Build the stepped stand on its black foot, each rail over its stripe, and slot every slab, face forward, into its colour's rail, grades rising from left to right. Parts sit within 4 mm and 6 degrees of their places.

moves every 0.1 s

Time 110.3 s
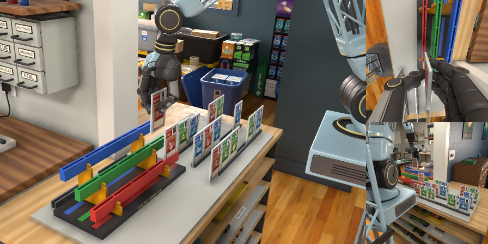C524 R483619524493600506415491551000t500487675i530509678m500509678r470510678e587486524

R500564501
R501561502
R501548502
R502533502
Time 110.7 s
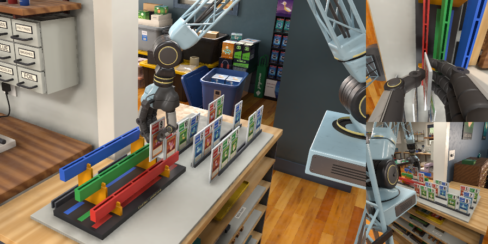C524 R483640524493600506414491551000t500487675i530509678m500509678r470510678e574493525

R502518502
R501509501500500501500i500485494m500481491r500485493
R500505501
hold
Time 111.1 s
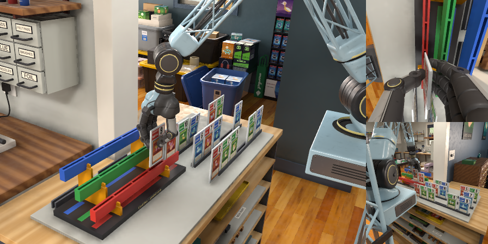C524 R483646525492599506415490551000t500487675i530509678m500509678r470510678e571495524

R501501501
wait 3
R500500500
R499502499499500499500
R499504499
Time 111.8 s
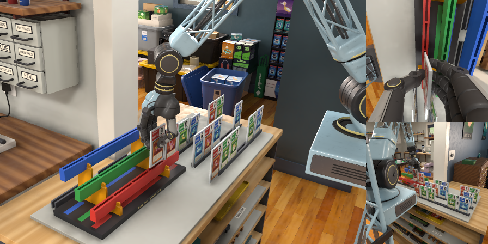C524 R483647524492600506415490551000t500487675i530509678m500509678r470510678e571495525

R499505500
R500504500
R500504500
R500505500
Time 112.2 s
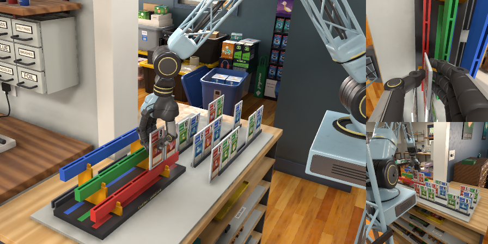C524 R483649524493600505414491551000t500487675i530509678m500509678r470510678e569496525

R500505500
R500505500
R500505501t500528485i500485493
R501505501
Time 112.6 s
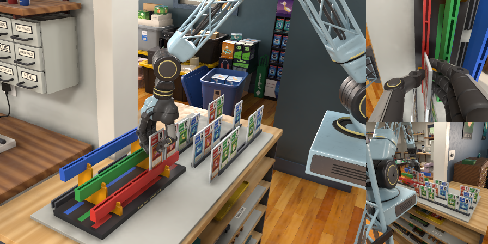C524 R482651524493600505414491551000t500487675i530509678m500509678r470510678e568497525

R501505500
R501505500
R500505500
R500503500
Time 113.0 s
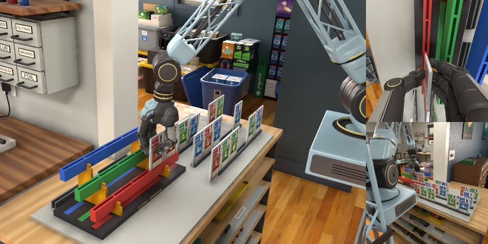C524 R483653524493600505415491551000t500487675i530509678m500509678r470510678e567498525

R500501500
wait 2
Rt500515494i500492497m500490496r500492497
Rt500501500i500499500m500499500r500499500
Rt500499500i500501500m500501500r500501500
hold
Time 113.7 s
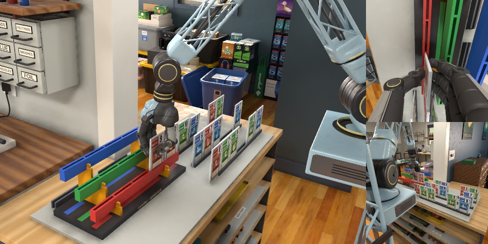C524 R483653524493600505415491551003t500485676i530511678m500511679r470511678e567498525

Rt500500499i500501499m500501499r500501499
Rt500499500
Rt500496500i500505500m500505500r500505500
Rt500494500i500508500m500508500r500506500
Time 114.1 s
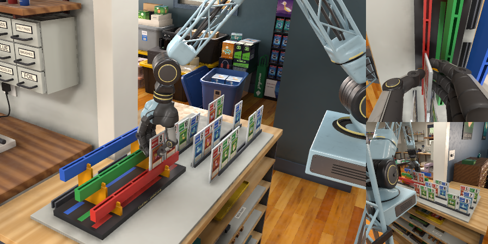C524 R483654524493600505414491551008t500482676i530514678m500514678r470514678e566499525

Ri500506500m500506500
Rt500498500i500503500m500503500
Rt500501500
Rm500499500
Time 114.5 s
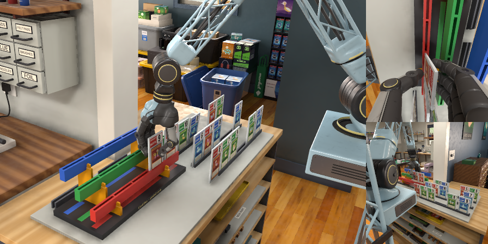C524 R483654524493600505414491551015t500480676i530518678m500518678r470518678e566499525

Rt500501500
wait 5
R501500500
R502500499
R503500499
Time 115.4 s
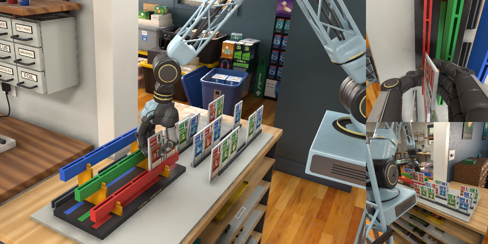C524 R483654524493600505414491551014t500480676i530518678m500517678r470518678e567498525

R502500499
R501500499
hold
hold
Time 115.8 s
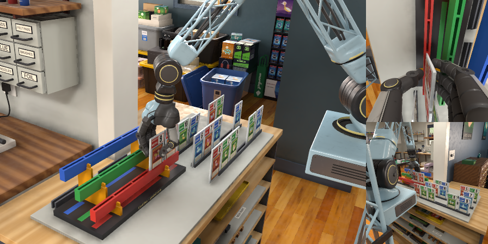C524 R484654524493600505415491551014t500480676i530518678m500517678r470518678e567498524

hold
R499499501
R498500502
R498500502
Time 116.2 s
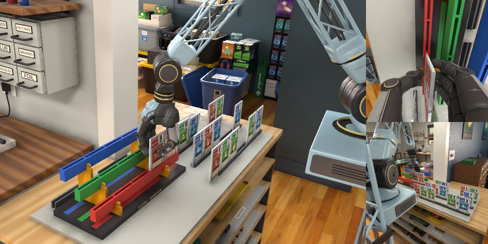C524 R483654524493600505414491551014t500480676i530518678m500517678r470518678e567498525

R498500501
hold
hold
hold
R502500500
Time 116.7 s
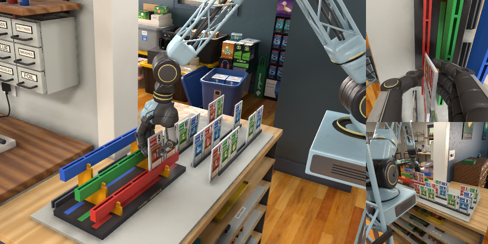C524 R483654524493600505414491551014t500480676i530518678m500517678r470518678e566499525

R503500499
R503500499
R502500499
R502500499
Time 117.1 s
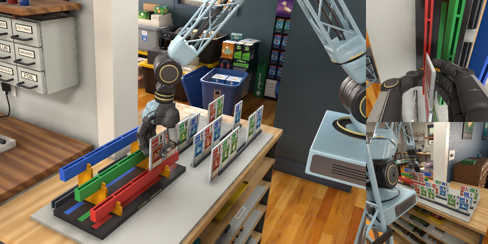C524 R484654524493600505415491551014t500480676i530518678m500517678r470518678e567498525

hold
hold
hold
R498499501
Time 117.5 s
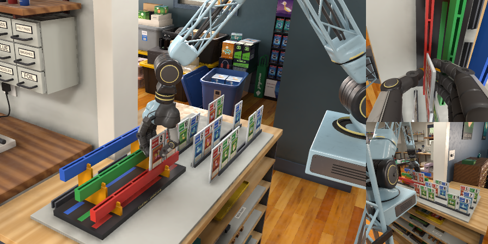C524 R484654524493600505414491551014t500480676i530518678m500517678r470518678e567498524

R497499502
R497500502
R498500502
R499500501
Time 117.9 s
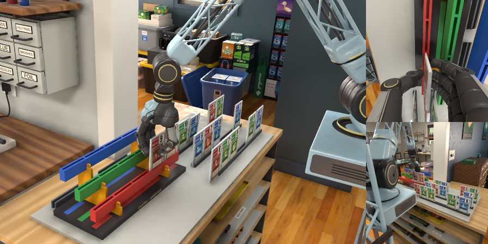C524 R483654525493600505414491551014t500480676i530518678m500517678r470518678e566499525

hold
R500500500
hold
hold
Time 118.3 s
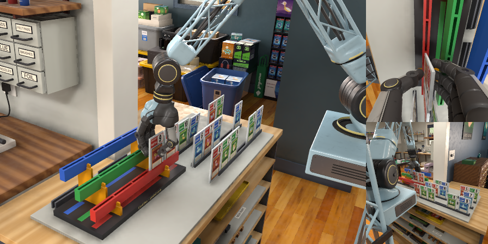C524 R483654524493600505414491551014t500480676i530518678m500517678r470518678e566499525

R500498500t500499500i500501500m500501500
R500489500t500496500i500504500m500504500r500504500
R500477500
R501460500
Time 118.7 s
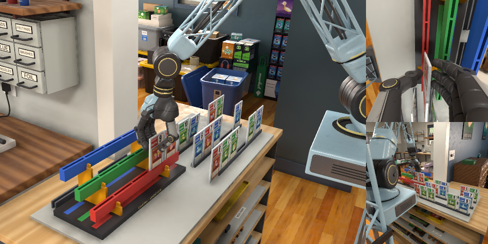C524 R483647524493600505414491551020t500477676i530521678m500520678r470521678e569497525

R503449501
R511445504
R522450507
R538467512499500499500
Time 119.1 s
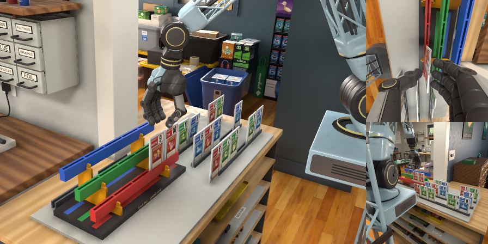C524 R489625526492600505415490551021t500476676i530522678m500521678r470522678e585487525

R552485516
R560502520
R562513520500499498500
R561522519
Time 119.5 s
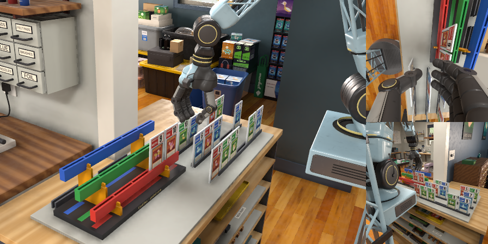C524 R514627534493600504414492550022t500476676i530522678m500521678r470522678e603479526

R557527519
R548534516499500499500
R538538512
R521535507
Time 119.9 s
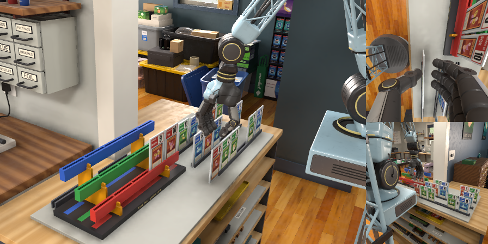C524 R532639539493600503414493550022t500476676i530522678m500521678r470522678e607478528

R509526503
R502515501
R500507500
R500502500
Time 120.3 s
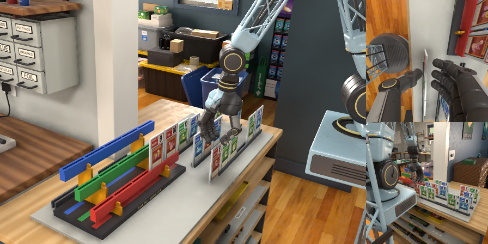C524 R534647539494600503414493550022t500476676i530522678m500521678r470522678e601480529

R500500500
hold
hold
hold
R500511500
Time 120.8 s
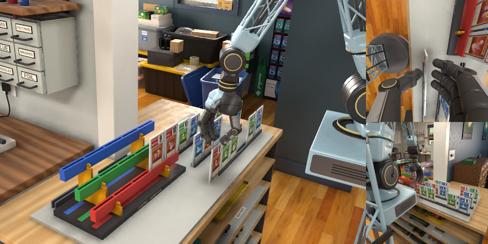C524 R534648539494600503414493550022t500476676i530522678m500521678r470522678e601480529

R500523500t500502500i500499500m500498500r500499500
R500535500t500505500i500496500m500495500r500496500
R500540500
R501535500i500496500m500497500r500496500
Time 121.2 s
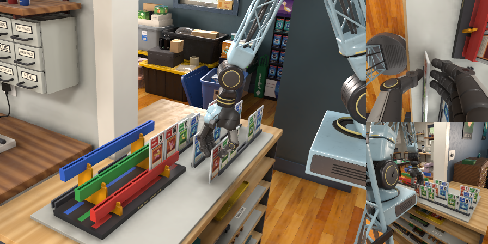C524 R534663539495600503414494550014t500480676i530519678m500517678r470519678e587486531

R500524500t500506498i500498499m500497499
R501511500t500501500i500500501m500499500r500500501
Rt500503500i500497500m500496500r500497500
R500500500t500503501i500496501r500495500
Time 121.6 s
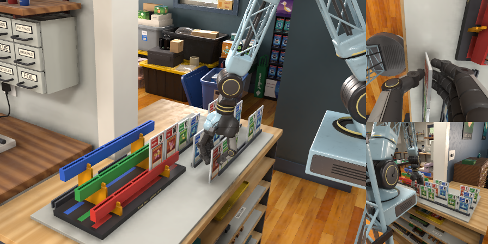C524 R534667539494600503414493550008t500483675i530516678m500514678r470516678e581490532

Ri500495500m500495500r500495500
Rt500504500i500495500m500495500r500495500
Rt500502500i500495500m500495500r500495500
Rt500499500i500495500m500501500r500495500
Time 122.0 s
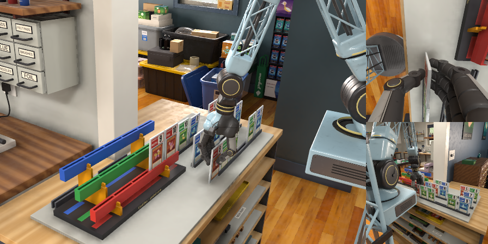C524 R534667539494600503414493550003t500485676i530511679m500511679r470511679e581490532

Rt500504498i500498499m500497499r500498499
Rt500516493i500494497m500492497r500493497
Rt500527486i500488494m500486494r500488494
Rt500531483i500485493m500484493r500485493
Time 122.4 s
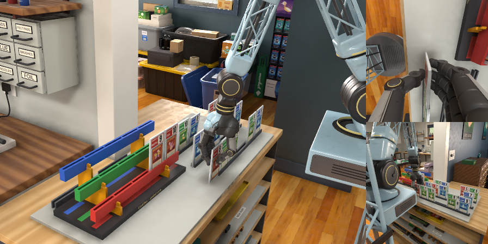C524 R534667539494600503414493550000t500486675i530510678m500510678r470510678e581490532

Rt500529484
Rm500483493r500484493
Rm500483492
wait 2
R500488500
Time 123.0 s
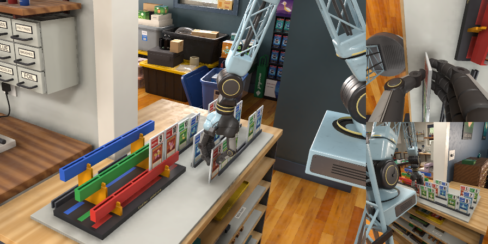C524 R534667539494600503414493550000t500487675i530510678m500510678r470510678e581490531

R498475498
R490460494
R479451488
R467447481
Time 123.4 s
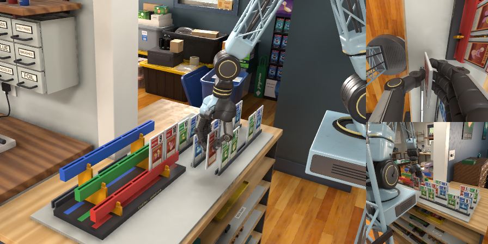C524 R528649536494600503414493550000t500487675i530510678m500510678r470510678e594483529

R460449477501500500500
R454453474
R451456472
R450458472500500501500
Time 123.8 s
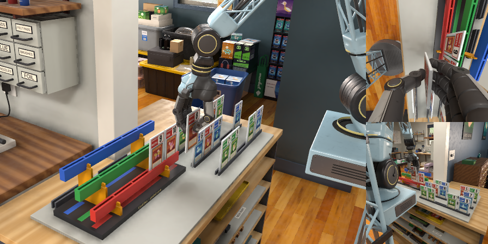C524 R508629526494600505414492550000t500487675i530510678m500510678r470510678e599481524

R450459472
R449460471500501501500
R449462472
R449469472501500501500
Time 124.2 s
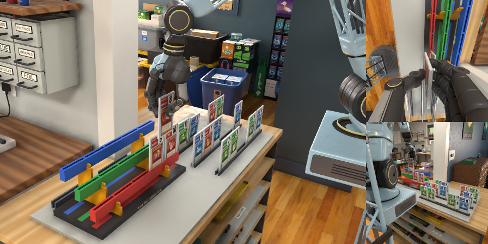C524 R487613514493600505415491551000t500487675i530510678m500510678r470510678e592483521

R452477473
R463496479
R475516486
R488539494
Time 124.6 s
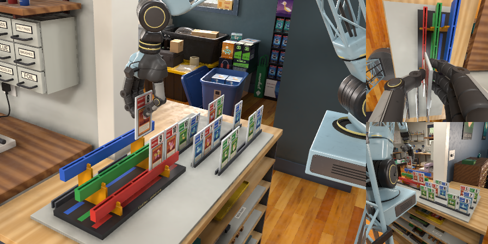C524 R473612507493600506414491551000t500487675i530510678m500510678r470510678e580489518

R496554499
R500562500
R501560501
R501547501
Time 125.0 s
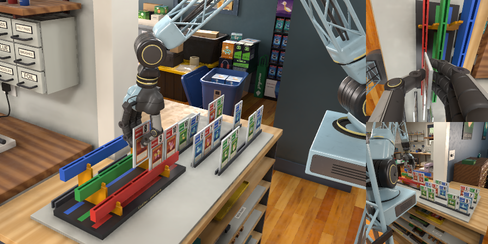C524 R472639506493600506414491551000t500487675i530510678m500510678r470510678e569497516

R502532501
R501517500
R501509500
R500505500
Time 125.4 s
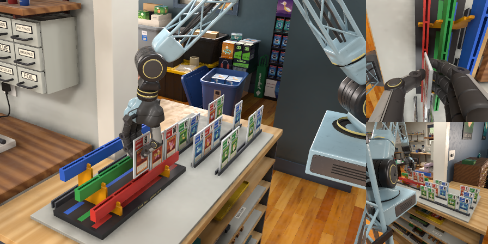C524 R472646506492600506414490551000t500487675i530510678m500510678r470510678e564500516

hold
hold
R501500501
hold
hold
